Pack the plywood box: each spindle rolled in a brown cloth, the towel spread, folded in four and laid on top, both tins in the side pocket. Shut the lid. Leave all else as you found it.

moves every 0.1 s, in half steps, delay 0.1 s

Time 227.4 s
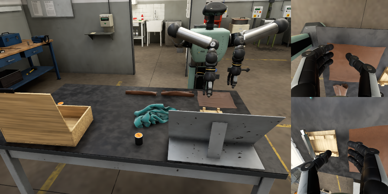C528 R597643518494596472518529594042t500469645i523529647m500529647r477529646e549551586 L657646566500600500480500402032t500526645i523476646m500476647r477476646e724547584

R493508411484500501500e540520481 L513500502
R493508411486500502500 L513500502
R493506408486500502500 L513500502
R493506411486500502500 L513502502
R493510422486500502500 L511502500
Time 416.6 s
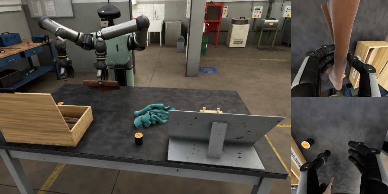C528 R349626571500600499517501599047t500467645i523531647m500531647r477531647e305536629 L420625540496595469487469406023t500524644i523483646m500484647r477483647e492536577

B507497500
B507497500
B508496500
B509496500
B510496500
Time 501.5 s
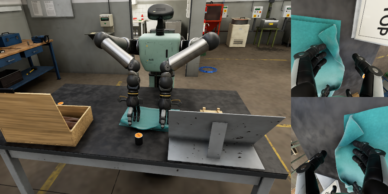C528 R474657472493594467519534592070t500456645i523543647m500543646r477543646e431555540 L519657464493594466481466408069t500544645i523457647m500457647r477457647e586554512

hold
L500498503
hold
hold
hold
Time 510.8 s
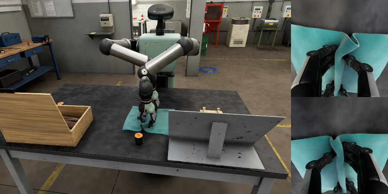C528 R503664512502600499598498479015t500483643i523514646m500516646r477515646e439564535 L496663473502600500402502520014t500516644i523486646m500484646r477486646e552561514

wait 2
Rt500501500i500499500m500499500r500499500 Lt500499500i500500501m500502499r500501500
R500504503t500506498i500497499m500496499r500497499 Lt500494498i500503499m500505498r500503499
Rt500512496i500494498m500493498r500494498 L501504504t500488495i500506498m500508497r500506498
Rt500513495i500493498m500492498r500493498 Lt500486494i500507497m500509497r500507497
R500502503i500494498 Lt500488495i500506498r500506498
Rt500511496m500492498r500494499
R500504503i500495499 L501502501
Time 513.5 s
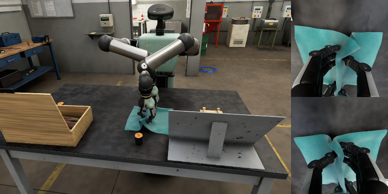C528 R503653512502600500598498479008t500488643i523508645m500514646r477510645e438555537 L496653473502600500402502521008t500512643i523492645m500486646r477491645e554554516

R500438503e499456517 L500440503
R500438503t500512495e498464516 L500436503
R501438501e504458519 L500436503
R501438501e509446524 L501438501
R503438503i500496499r500495499e508450526 L501440501
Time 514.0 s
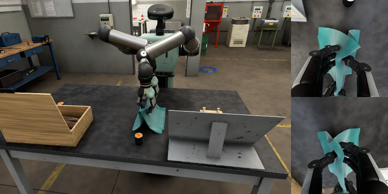C528 R503637511502600500598498479008t500488643i523508645m500514646r477510645e439542543 L496637474502600500402502521008t500512643i523492645m500486646r477491645e554545520

R501440504m500490498 L501440501
R500444503m500490497 L501444501
R500450503r500494498e505472517 L500450500
R503462503t500513494i500496498e509468519 L501462501
R503474503m500490497e509472516 L501472501
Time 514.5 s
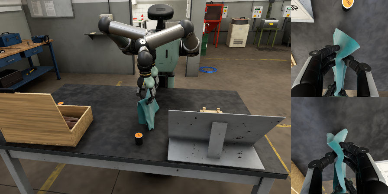C528 R503623512502600500598498479008t500488643i523507645m500514646r477509645e440533549 L496623474502600500402502521008t500512643i523492645m500486646r477491645e553538524

R501482501e507482510 L501482501
hold
L501498501
hold
L501498501499500501500
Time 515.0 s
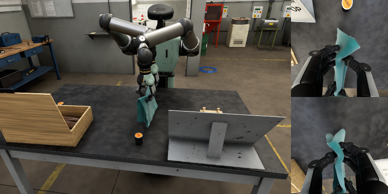C528 R503621511502600500598498479008t500488643i523507645m500514646r477509645e440530551 L496621473502600500402502521008t500512643i523492645m500486646r477491645e552537525

hold
hold
hold
hold
hold
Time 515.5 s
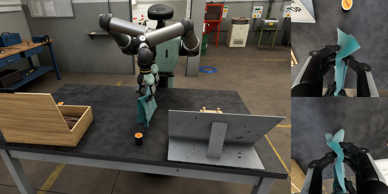C528 R503621511502600500598498479008t500488643i523507645m500514646r477509645e440530551 L496621473501600500402501521008t500512643i523492645m500486646r477491645e553537525

R498496504500496500500 L504496502500496500500
R496492504500492500500 L507494502500492500500
R494488503500488500500 L508490503500488500500
R491486503499484501500 L511486503500484500500e506506495
R489484502500480503500 L513482502499480501500
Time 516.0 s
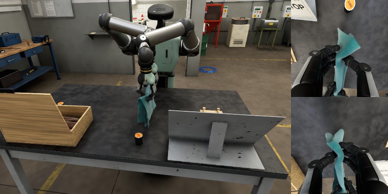C528 R502619511502600500599498488008t500488643i523507645m500514647r477509645e439529552 L498619473501600500401501513008t500512643i523492645m500486646r477491645e554537524

R487482501501478501500 L516482502499476501500m500510497
R484478501500474500500 L520478503500474500500e510486507
R482476501499470501500 L520476503500470500500i500504499e511484509
R482476501500468503500 L520474506499468501500e514484506
R482474501500468503500 L521474508499468501500e517484506
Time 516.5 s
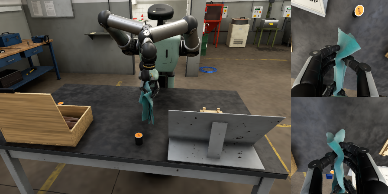C528 R497614511501600500599499513008t500488643i523507644m500514647r477508645e438525556 L502614474501600499401500487008t500512643i523493645m500486646r477491645e559533525

R482476498500468503500 L522474506500468503500e517486503
R482476495499468501500 L521478508501466501500e517486506
R480478494499468501500 L522478509500466500500e515484508
R480478494498468504500i500496499m500489496 L521478511500468500500e520488506
R482478495498466504500 L519476512499468501500e521486508
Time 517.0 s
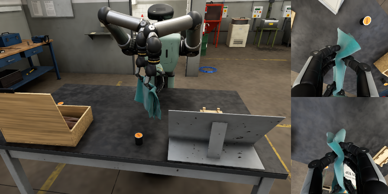C528 R492608509499600500591501542008t500489643i523507644m500514647r477508645e438520561 L508608475499600499410499457008t500512643i523493645m500486646r477491645e566528527

R483478494499466501500 L521478513499468501500e518484510
R483478491499468501500r500495498 L521478513499468501500e518488508
R483478488499468501500 L518480516500468500500e518492505
R485480487499468501500 L516480517500466500500e517488506
R486482488499468501500 L516482517499466501500e515484510
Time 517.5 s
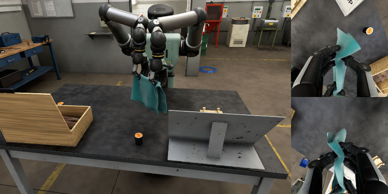C528 R487602506498600499573502568008t500489643i523507645m500514647r477508645e439517565 L513602479499600498427498432008t500511643i523493645m500486647r477491645e572524530

R486482488499466501500 L516480517499468501500e518488510
R486480488497466503500 L515482519500468500500e515490510
R489482486497468503500 L514482520500468500500e512486513
R489484486499468501500 L514484520499468501500e514488512
R492484486499470501500 L509484519499470501500e512492507
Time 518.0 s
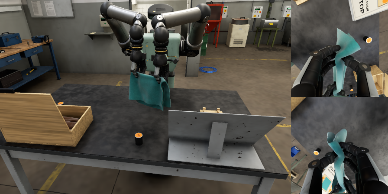C528 R483598502498600497549504587008t500489643i523507645m500514647r477507645e441514567 L516598483499600496450496413008t500511643i523493645m500486647r477491645e578520534

R492486486499472501500 L508486520500472500500e507492507
R493488487497474500500 L506486519500474500500e504488513
R495490489497476500500 L505488517500476500500e504490510
R496488490499480501500 L505490514499478499500e504496504
R496490493499482501500 L507490513499482499500e504500502
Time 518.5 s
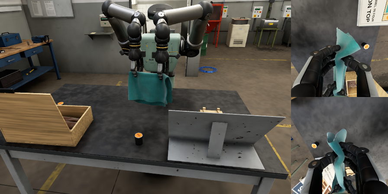C528 R482595498498600495528505596008t500489643i523507645m500514647r477507645e444512568 L518595487499600495472495404008t500511643i523493645m500486647r477491645e580517536

R497492494500486500500e502508490 L505492511500486500500e504500502
R497492494500488500500e498510486 L504494510500488500500
R496496496500490500500 L503494509500490500500
R499496499499494501500 L501496507500492500500e500496506
hold
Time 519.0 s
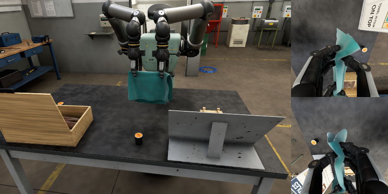C528 R481594496499600495518505598008t500489643i523507645m500514647r477507645e444513567 L518594489500600495482495402008t500511643i523493645m500486647r477491645e581516537

R500498503500498500500
hold
L501498501
hold
hold
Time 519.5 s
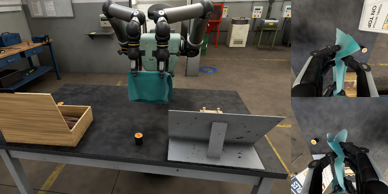C528 R481594496499600495517505598008t500489643i523507645m500514647r477507645e444513567 L519594489500600495482495402008t500511643i523493645m500486647r477491645e581516538

hold
hold
hold
R500498503
hold
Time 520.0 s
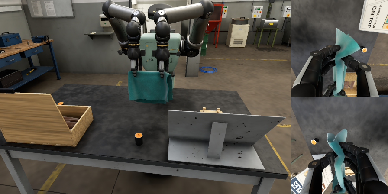C528 R481594496499600495517505598008t500489643i523507645m500514647r477507645e444513567 L519593489500600495482495402008t500511643i523493645m500486647r477491645e581516538

hold
hold
hold
hold
hold
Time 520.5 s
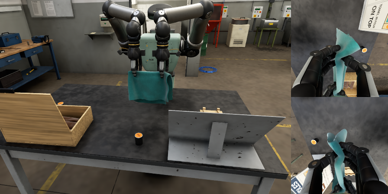C528 R481594496499600495517505598008t500489643i523507645m500514647r477507645e444513567 L519594489500600495482495402008t500511643i523493645m500486647r477491645e581516538

hold
hold
hold
hold
hold
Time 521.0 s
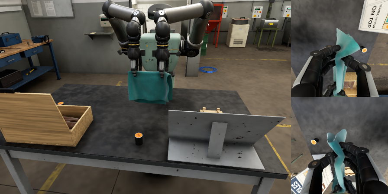C528 R481594496499600495517505598008t500489643i523507645m500514647r477507645e444513567 L519594489500600495482495402008t500511643i523493645m500486647r477491645e581516538

hold
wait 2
B501496500
B501488500
B502480501
R490500504499500499500 B503472501
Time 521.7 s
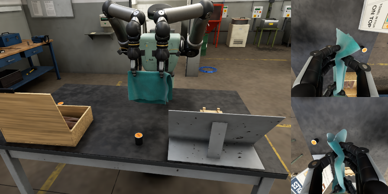C528 R479593496498600495517505598008t500489643i523507645m500514647r477507645e439513567 L517594489499600495482495402008t500511643i523493645m500486647r477491645e577516538

B504464501
B505456501
B506450501
B507445502
B507440502
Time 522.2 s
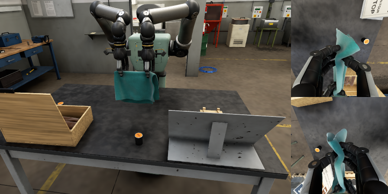C528 R456594497499600495517505598008t500489643i523507645m500514647r477507645e415513569 L494594491500600495483495402008t500511643i523493645m500486647r477491645e553516540

B508437502
B508433502
B508430502
B508429502
B508430502
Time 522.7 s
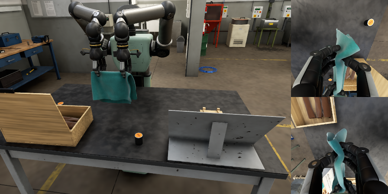C528 R425594499499600495516505599008t500489643i523507645m500514647r477507645e386513570 L463594493500600495484495401008t500511643i523493645m500486647r477491645e524516542

B508431502
B508432502
B508435502
B507439502
B507445501
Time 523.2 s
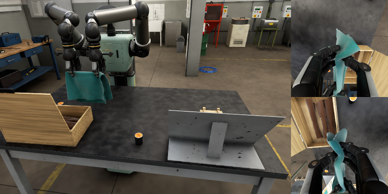C528 R388594501499600495515505599008t500489643i523507645m500514647r477507645e349513571 L426594495500600495484495401008t500511643i523493645m500486647r477491645e488516545

B506450501
B505457501
B504464501
B504471501
B502479501
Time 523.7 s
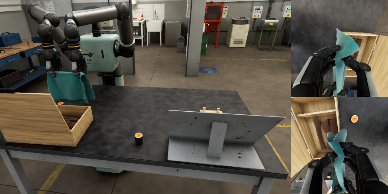C528 R363594502499600495515505599008t500489643i523507645m500514647r477507645e324513572 L400594496500600495485495401008t500511643i523493645m500486647r477491645e463516546

B501487501
hold
hold
hold
hold
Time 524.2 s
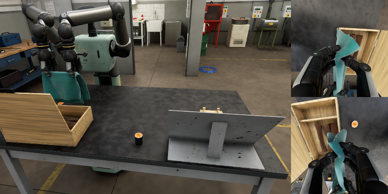C528 R358594502499600495515505599008t500489643i523507645m500514647r477507645e318513573 L395593496500600495485495401008t500511643i523493645m500486647r477491645e457516547

hold
hold
hold
hold
R503498503
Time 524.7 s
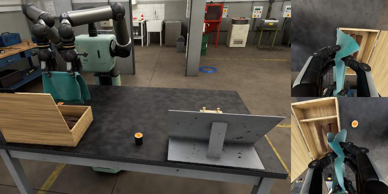C528 R357594502499600495515505599008t500489643i523507645m500514647r477507645e318513573 L395594496500600495485495401008t500511643i523493645m500486647r477491645e456516547

hold
hold
hold
hold
hold
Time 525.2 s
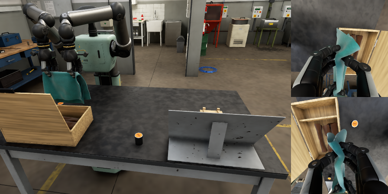C528 R358594502499600495515505599008t500489643i523507645m500514647r477507645e318513572 L395594496500600495485495401008t500511643i523493645m500486647r477491645e457516547

hold
hold
R498500510 L498500510
R494504520503500500500 L495504521503500500500
R491508531504498499500 L492508532504498499500
